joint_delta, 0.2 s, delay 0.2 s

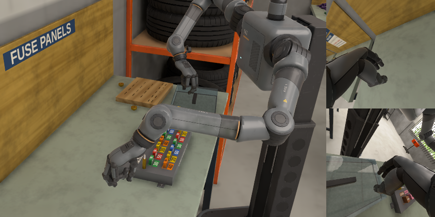R joints 91 100 -131 124 -47 48 65, 305 -224 145, 4 2 -100, -45 89 0, 34, tips 17 22 124, 26 72 125, 6 72 125, -13 40 67. L joints 28 56 -22 85 43 -63 29, 668 436 168, -1 1 -100, -98 -17 1, 30, tips 17 -24 124, 26 -70 125, 6 -70 124, -13 -40 67. Torso joints 754. Base. Camera 739 1327 872, -18 -87 -46, -98 18 5

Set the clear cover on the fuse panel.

R418547582495418637385501t500500500i500500500m500500500r500500499 L500500500499500501500501t500500500i500500500m500500500r500500500 B500500500
